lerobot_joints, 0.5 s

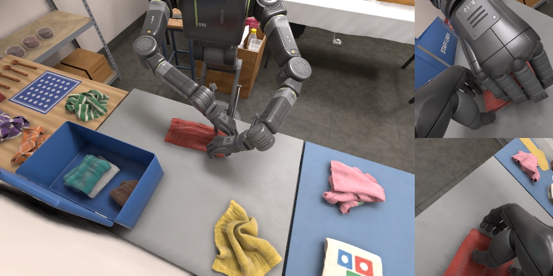R joints 79 -2 -91 61 94 -54 -32, 481 160 811, -1 -8 -100, 1 100 -8, 45, tips 15 17 125, 21 77 125, 4 77 125, -13 77 122, -27 79 110. L joints 71 30 -70 52 113 -72 -80, 577 166 812, 0 -12 -99, 1 99 -12, 41, tips 15 -19 125, 21 -75 125, 4 -75 125, -13 -76 122, -28 -78 110. Torso joints 262. Base. Camera 965 214 1514, -53 -14 -84, -25 97 0
{"right_j1.pos": 79.1, "right_j2.pos": -2.0, "right_j3.pos": -90.5, "right_j4.pos": 61.1, "right_j5.pos": 93.7, "right_j6.pos": -54.3, "right_j7.pos": -31.6, "right_grip.pos": 46, "right_thumb_x.pos": 14.7, "right_thumb_y.pos": 17.2, "right_thumb_z.pos": 124.6, "right_index_x.pos": 21.1, "right_index_y.pos": 76.8, "right_index_z.pos": 125.4, "right_middle_x.pos": 4.1, "right_middle_y.pos": 76.9, "right_middle_z.pos": 125.1, "right_ring_x.pos": -12.8, "right_ring_y.pos": 77.1, "right_ring_z.pos": 121.7, "right_little_x.pos": -27.5, "right_little_y.pos": 78.9, "right_little_z.pos": 109.6, "left_j1.pos": 71.0, "left_j2.pos": 30.5, "left_j3.pos": -70.1, "left_j4.pos": 52.4, "left_j5.pos": 112.8, "left_j6.pos": -72.5, "left_j7.pos": -80.2, "left_grip.pos": 43, "left_thumb_x.pos": 14.6, "left_thumb_y.pos": -18.9, "left_thumb_z.pos": 124.6, "left_index_x.pos": 21.0, "left_index_y.pos": -75.2, "left_index_z.pos": 125.2, "left_middle_x.pos": 4.0, "left_middle_y.pos": -75.4, "left_middle_z.pos": 125.4, "left_ring_x.pos": -12.5, "left_ring_y.pos": -75.8, "left_ring_z.pos": 121.5, "left_little_x.pos": -27.7, "left_little_y.pos": -77.5, "left_little_z.pos": 109.5, "t1.pos": 262.1, "forward.pos": 0.0, "left.pos": 0.0, "turn_left.pos": 0.0}

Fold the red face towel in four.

{"right_j1.pos": 77.5, "right_j2.pos": -2.6, "right_j3.pos": -90.7, "right_j4.pos": 59.5, "right_j5.pos": 93.1, "right_j6.pos": -53.3, "right_j7.pos": -32.9, "right_grip.pos": 47, "right_thumb_x.pos": 14.8, "right_thumb_y.pos": 17.3, "right_thumb_z.pos": 124.6, "right_index_x.pos": 21.1, "right_index_y.pos": 76.4, "right_index_z.pos": 125.4, "right_middle_x.pos": 4.2, "right_middle_y.pos": 76.4, "right_middle_z.pos": 125.0, "right_ring_x.pos": -12.8, "right_ring_y.pos": 76.8, "right_ring_z.pos": 121.7, "right_little_x.pos": -27.5, "right_little_y.pos": 78.6, "right_little_z.pos": 109.6, "left_j1.pos": 69.8, "left_j2.pos": 29.2, "left_j3.pos": -69.7, "left_j4.pos": 49.8, "left_j5.pos": 112.8, "left_j6.pos": -72.4, "left_j7.pos": -82.4, "left_grip.pos": 43, "left_thumb_x.pos": 14.7, "left_thumb_y.pos": -18.7, "left_thumb_z.pos": 124.6, "left_index_x.pos": 20.9, "left_index_y.pos": -74.8, "left_index_z.pos": 125.1, "left_middle_x.pos": 4.1, "left_middle_y.pos": -75.0, "left_middle_z.pos": 125.4, "left_ring_x.pos": -12.5, "left_ring_y.pos": -75.4, "left_ring_z.pos": 121.5, "left_little_x.pos": -27.7, "left_little_y.pos": -77.2, "left_little_z.pos": 109.5, "t1.pos": 261.9, "forward.pos": 0.2, "left.pos": -0.1, "turn_left.pos": 0.0}
